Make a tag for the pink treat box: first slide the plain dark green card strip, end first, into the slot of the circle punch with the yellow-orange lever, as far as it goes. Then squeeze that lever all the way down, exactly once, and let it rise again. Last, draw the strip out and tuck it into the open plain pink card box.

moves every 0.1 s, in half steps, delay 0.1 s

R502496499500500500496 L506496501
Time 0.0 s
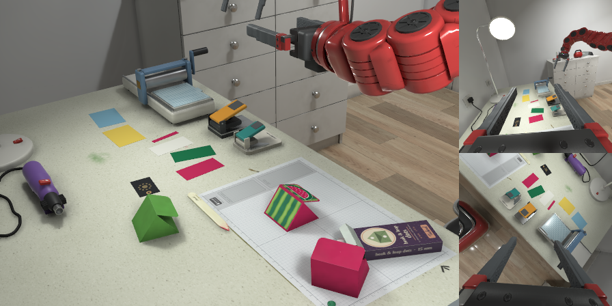C528 R501594608471590467406481530080e567543617 L514562471456507589590504544080e587537424

R499504488498506501500 L503496498498498501500
R494512472494514502493 L498496491492498503500
R489524451490524503500 L493494483488496507500
R483534433485532503496 L488492477482494509500
R478540422484538505500 L483490473480494510500
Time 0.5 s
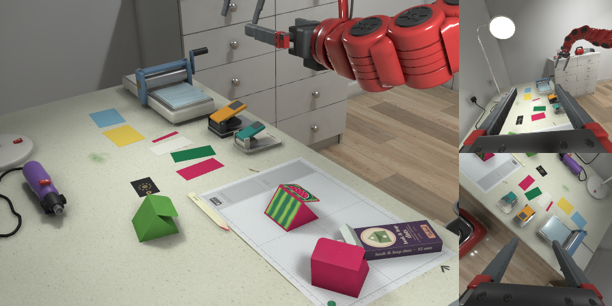C528 R500597603468589467409482538069e568545616 L513562469455510589589508545080e587536424

R474542417482542506496 L482488469478492511500
R476544416482542506500 L482486469477492512500
R476544416480544507497 L481486467477492512500
R476542416482544509500 L481486464477490512500
R476542416482544509496e519550451 L478484464477490512500
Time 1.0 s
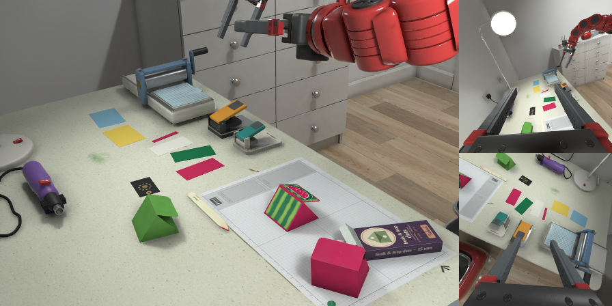C528 R494606587456584468425486564062e573555609 L508560463449520584586522547080e588533422

R476544416482542506500e514550448 L478482464477490512500
R476544416482542506500 L479480461477490512500
R475546415482544506500 L480480463478490511500
R473550413483544507500 L480478460478490511500
R475562412483540507500 L480476460477490512500
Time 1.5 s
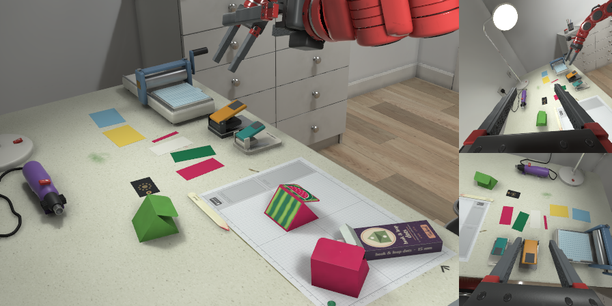C528 R489616570445579473448493585058e576564599 L503557455442529576581536547080e589530421

R474572410485536506500 L479474458477490512500
R475586412488528507500 L480474460479490513500
R480598418494518505500 L482474461479490513500
R484596430 L486476468483492510500
R489582444 L489480475486494508500
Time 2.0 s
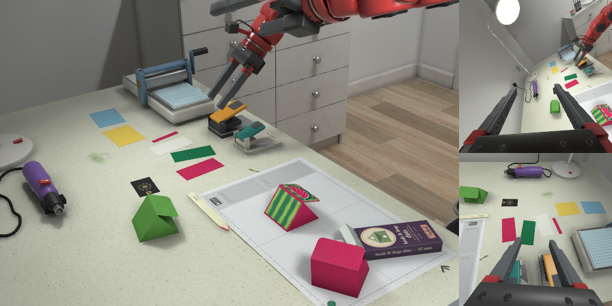C528 R483633553437575478467500594058e574575584 L499553447435535567574549546080e589528420

R496560464 L494484485492496506500
R499532478501502502500 L497490492495498504500
hold
hold
hold
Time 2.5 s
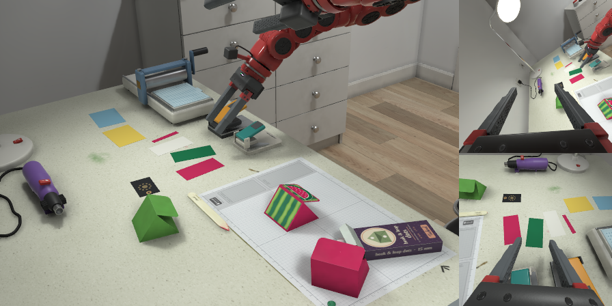C528 R482643546436574479468500595058e573581576 L497551444432537564571554545080e589526420

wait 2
L506498501
R503496500 L507496502
R503494500
Re500504493
hold
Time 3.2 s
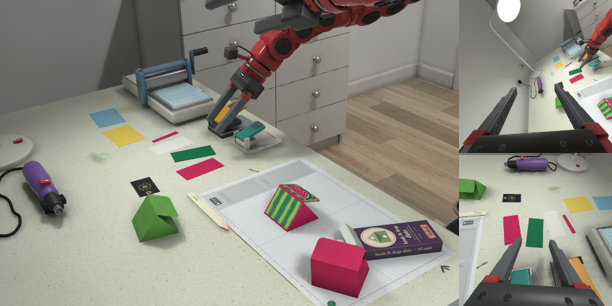C528 R482643546436574479468500595058e573581575 L497551444432537564571554545080e590527420

hold
hold
R498500501500500497500
R485516496503500490500
R466532490505500484500
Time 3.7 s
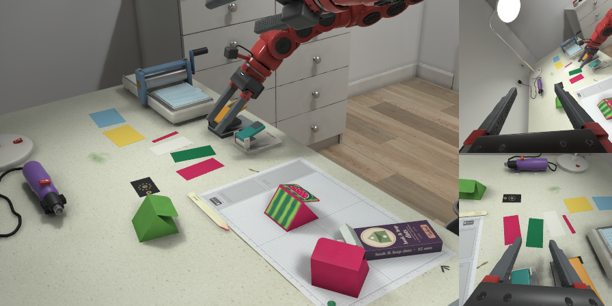C528 R482643546436574479468500595058e573581575 L497551444432537564571554545080e590527421

R454546484507500480500
R454554484508500477500
R468550484507500482500
R485544489
R498536497
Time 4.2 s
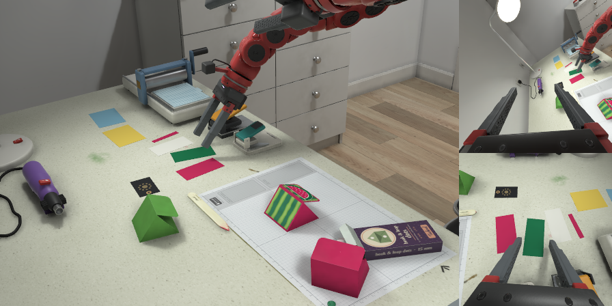C528 R474652544446582481468501595058e558578563 L497551444432537564571554545080e590527421

R504530499
R502516499502500499500
hold
hold
hold
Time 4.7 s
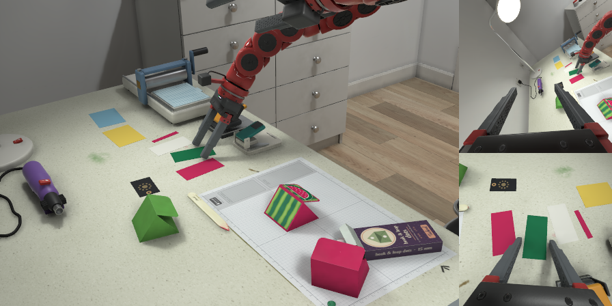C528 R473657543448584482467500595058e554578559 L498550444432536564571554545080e590527421

hold
hold
R501502502500502500495
hold
hold
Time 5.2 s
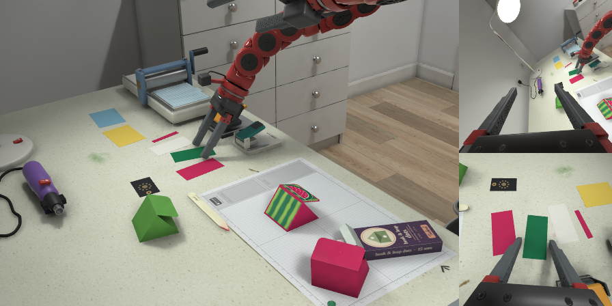C528 R473657543448584482467500595058e554578559 L498550444432536564571554545080e590527420

R500502500500500500495
hold
R501502502500500500495
hold
R504502502
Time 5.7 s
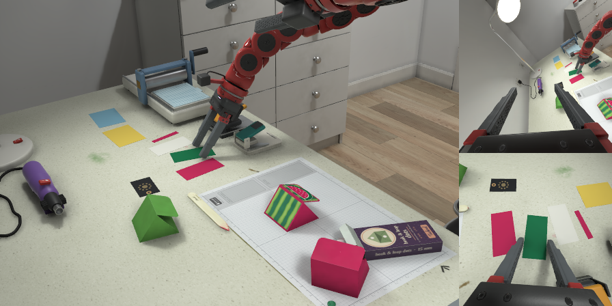C528 R473657543448584482468500595050e553577559 L498551444432536564571554545080e590527420

hold
hold
hold
R504474502
R505442504
R508400504
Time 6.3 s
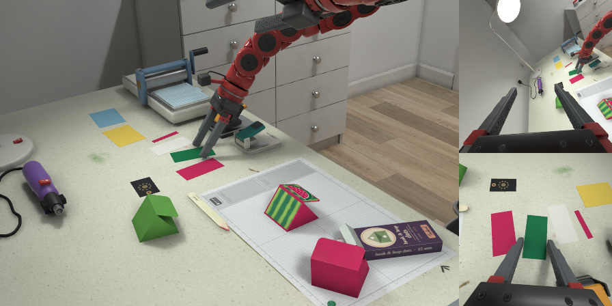C528 R473657543448584482468500595049e554578559 L498551444432537564571554545080e590527420

R514378505500500500495e526472555
R515406504
hold
R504482502497500500495 L503498500
hold
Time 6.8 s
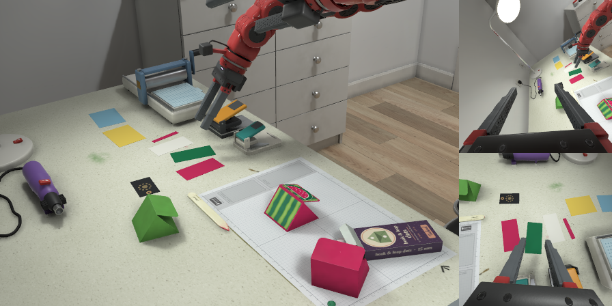C528 R475639544448584484468499595040e559574568 L498550444432536564571554545080e590527420

R502494499500498500495
R503494500500498500500 L504496502
R503494500500500500495
hold
R500498500500500500495
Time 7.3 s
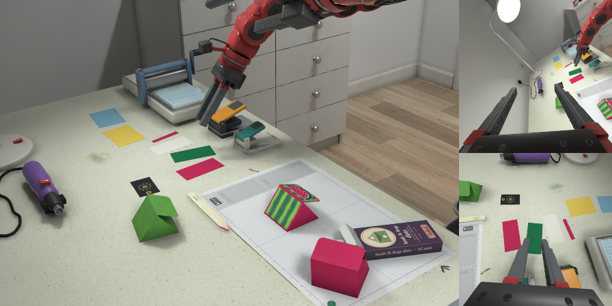C528 R475639544448584483468500595025e559574568 L498550444432537564571554545080e590527421

hold
R502498499500500500495
R503498500
R503496500500500500495
hold
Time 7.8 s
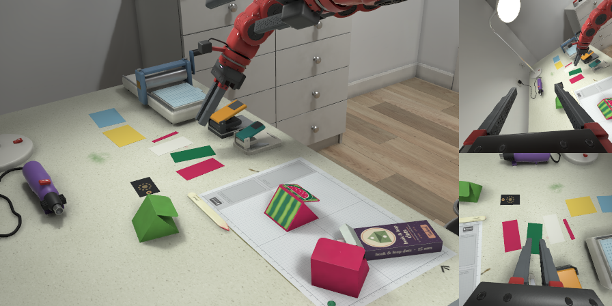C528 R475639544448584483468500595015e559574568 L498550444432537564571554545080e590527421

R501496502500500500497
R501498502
R501498502500500500540
R503502500498500504540
R504508499498500507540
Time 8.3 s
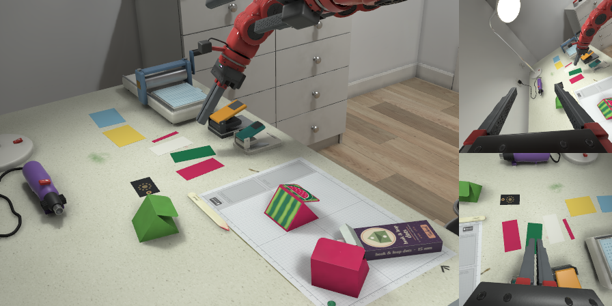C528 R475639544449584483468500595004e559573568 L498550444432537564571554545080e590527421

R506516501497500512540
R506520501495500516531
R506522501495500516500
R508524501495500516500
R508520501496500515500
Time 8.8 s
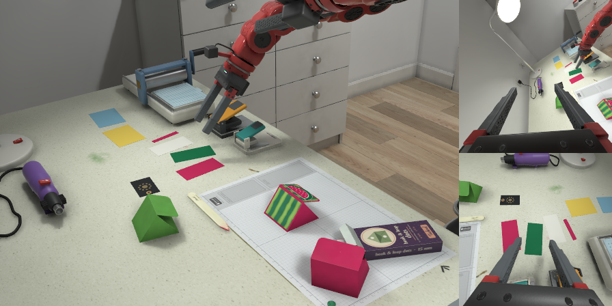C528 R475642544443579481468500595058e563577570 L498550444432537564571554545080e590527421

R507516502497500512500
R504508502
hold
R501498502500500503500
hold
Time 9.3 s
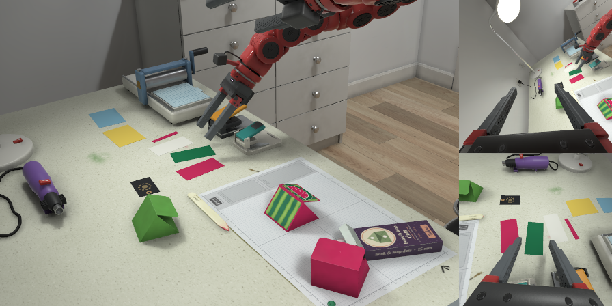C528 R476645544437575479468500595058e567581570 L498550444432537564571554545080e590527420

hold
R490520497
R480542493500498500500
R480556490
R488556491
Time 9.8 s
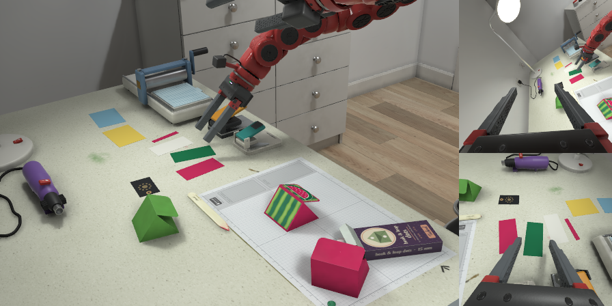C528 R475648544436574478468500595058e565582568 L498550444432537564571554545080e590527421

R495542496
R503532498
R504518499
hold
hold
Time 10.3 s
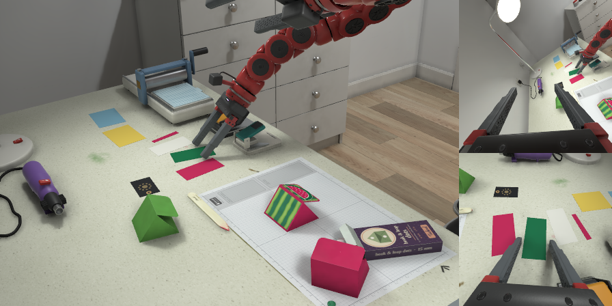C528 R473657543437574478467500594058e561583563 L498550444432537564571554545080e590527421

hold
hold
hold
R500502500500500500495
hold
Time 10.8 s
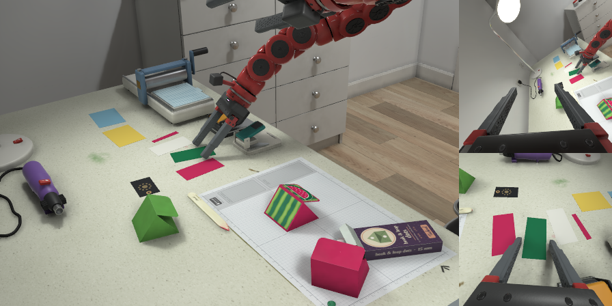C528 R473657543437574478467500594058e561583563 L498550444432536564571554545080e590527421

hold
R500502500500500500495
R500502500
R500502500500500500495
hold
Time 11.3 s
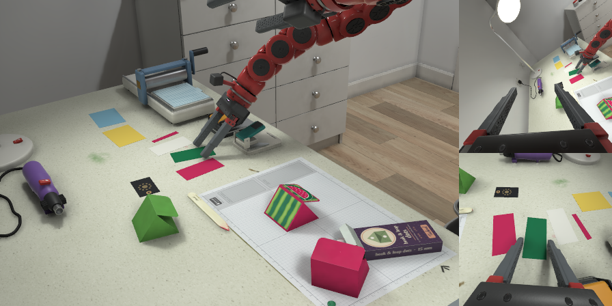C528 R473657543436574478467500594051e561584563 L498550444432536564571554545080e590527420

R502502499502500499495
hold
hold
hold
hold
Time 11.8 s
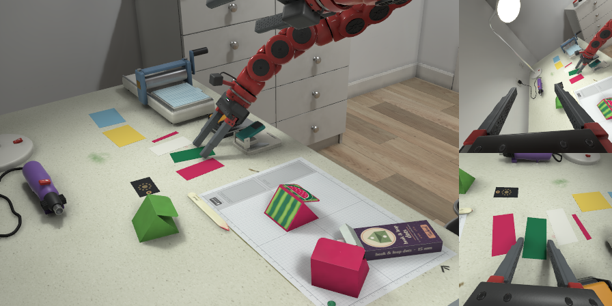C528 R473657543436574478467500594050e561583563 L498550444432536564571554545080e590527420

R503474500500500500500
R504442502
R507400502
R518378507500498500495e527464560
R518402504
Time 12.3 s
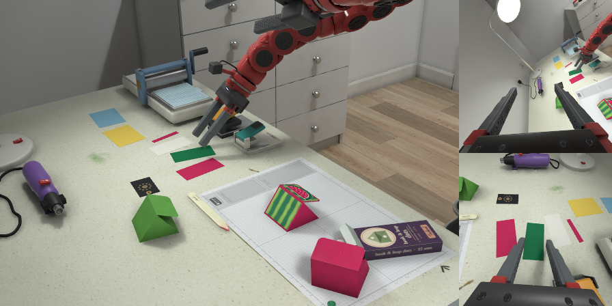C528 R473648544436574479468499595045e563581567 L497551444432537564571554545080e590527420

R514444505
R504478502497500500495
hold
R503496500497500500495
hold
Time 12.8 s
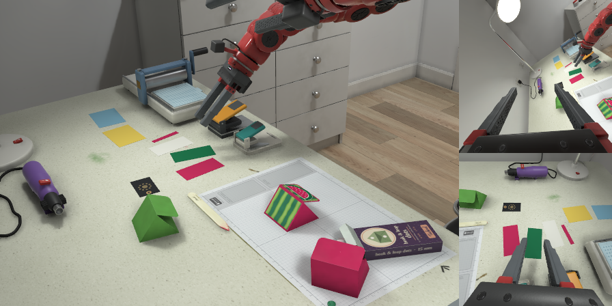C528 R475638544437574478467500594030e566578573 L498551444432537564571554545080e590527420

R503498500500500500495 L504496502
R503498500
R502498499500500500495
hold
R501496502500500500495
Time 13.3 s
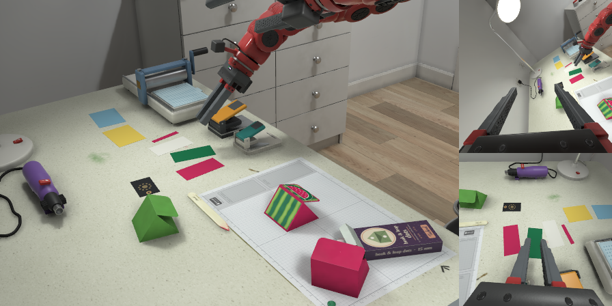C528 R475638544437574478467500594020e566578573 L498550444432537564571554545080e590527420

hold
R501498502500500500495
hold
R502498499500500500497
hold
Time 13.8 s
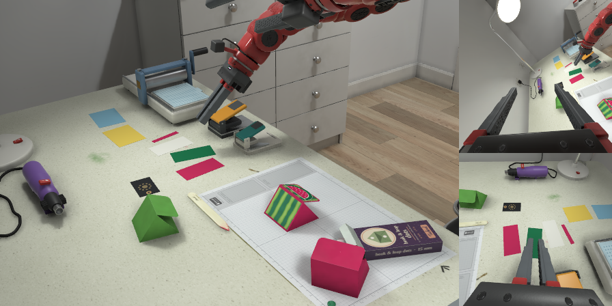C528 R475638544437574478467500594004e566578573 L498550444432537564571554545080e590527420

R503496500500500500497
R501502502500500500540
R500514500500500500540
R499526498500500500540
R498532497500500500540
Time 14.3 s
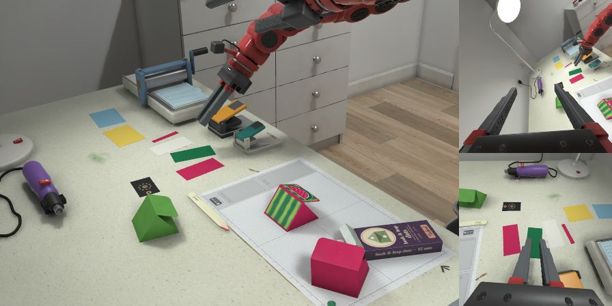C528 R475639544437574478467500594023e566578573 L498550444432537564571554545080e590527420

R496534495500500500528
R498536497
R498536497
R496534498501500502500
R499534498
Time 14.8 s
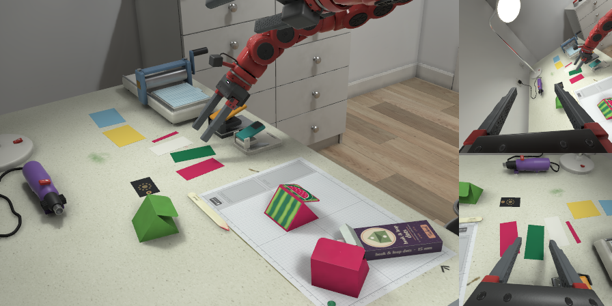C528 R474647543437574477467501594058e564580569 L498550444432537564571554545080e590527420

R499532498
R499526498
R498524501
R503522500
R502520499
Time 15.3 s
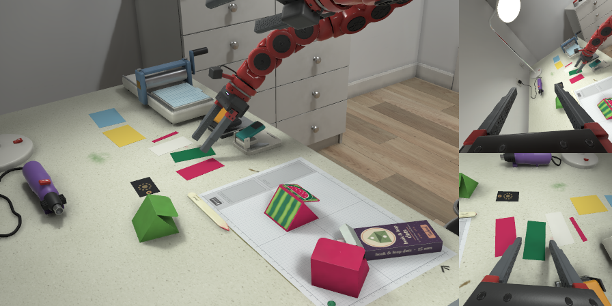C528 R473653543437574477467500594058e562582565 L498550444432537564571554545080e590527420

R503518500
R501516502
R501510502
R500504500
hold
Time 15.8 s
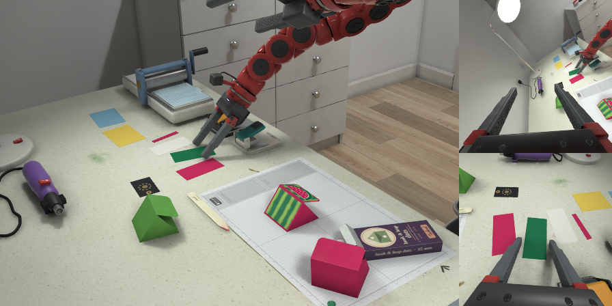C528 R473657543437574478467500594058e561583563 L498550444432536564571554545080e590527420

hold
hold
hold
R502502499502500499495
hold
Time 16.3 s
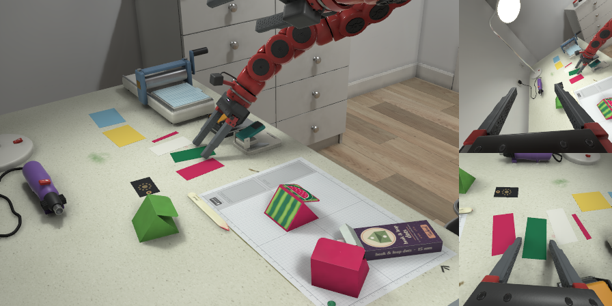C528 R473657543436574478467500594058e561583563 L498550444432536564571554545080e590527420

hold
R500502500500500500495
hold
R500502500500500500495
R500502500
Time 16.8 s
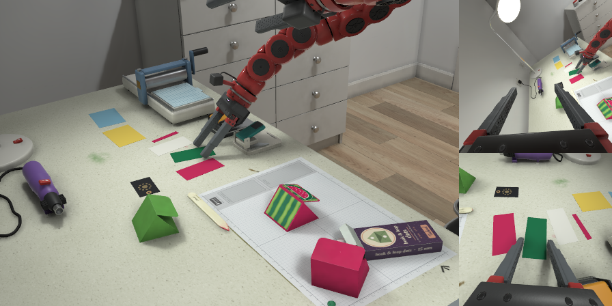C528 R473657543437574478467500594050e561583563 L498550444432536564571554545080e590527420

hold
hold
hold
R503502500502500499508
hold
hold
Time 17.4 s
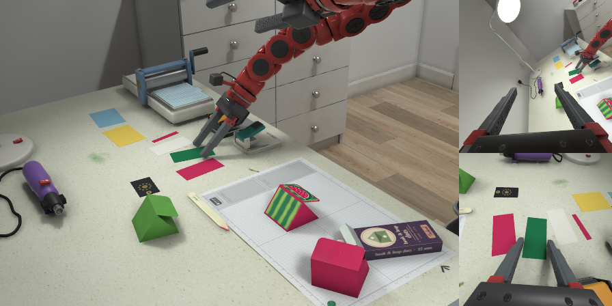C528 R473657543437574478467500594050e561583563 L498550444432536564571554545080e590527420

R503500500
R502498499
hold
R500496500500500500500
R500492500
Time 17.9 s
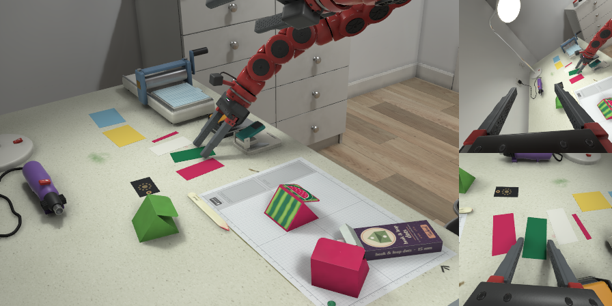C528 R473657543437574478467500594050e561583563 L498550444432537564571554545080e590527420

R500490500
R500484500
R502482499
R503478500500500500497
hold
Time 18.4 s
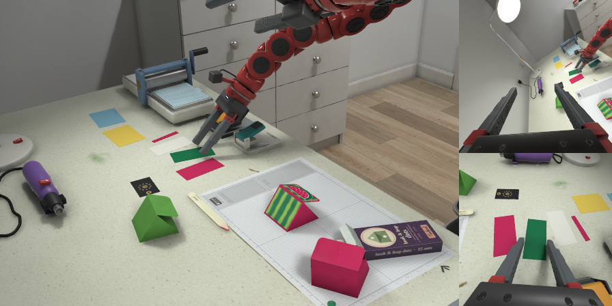C528 R473655543437574478467500594048e562583563 L498550444432537564571554545080e590527420

R503490500500500500497
hold
R503498500500500500497
hold
R503496500500500500497
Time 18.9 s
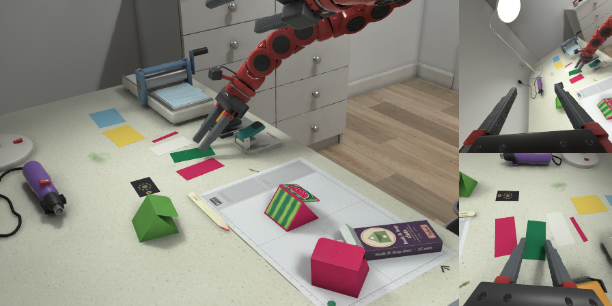C528 R473653543437574478467500594039e562582564 L498550444432537564571554545080e590527420

hold
R500496500500500500497
hold
R500498500500500500497
R503498500
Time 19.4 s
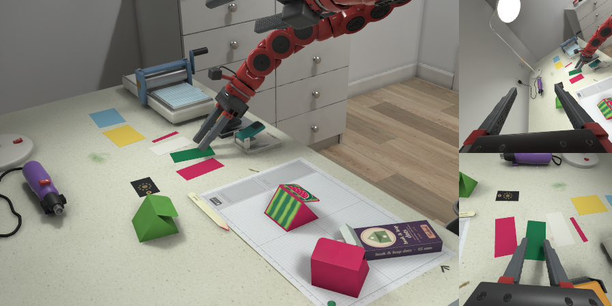C528 R473653543437574478467500594030e562582564 L498550444432537564571554545080e590527420

R503498500500500500497
hold
R503496500500500500497
hold
R503496500500500500497
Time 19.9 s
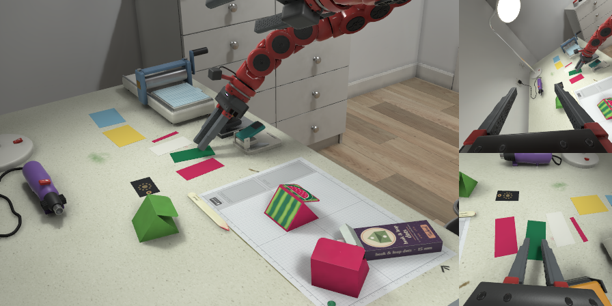C528 R473653543437574478467500594024e562582564 L498550444432537564571554545080e590527420

hold
R502498499500500500497
hold
R502498499500500500497
hold
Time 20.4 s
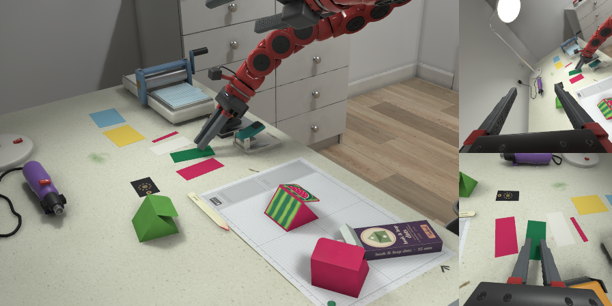C528 R473653543437575478467500594015e562582564 L498550444432537564571554545080e590527420

R501496502500500500497
hold
R501496502501500502497
R503498500
R503498500498500501497
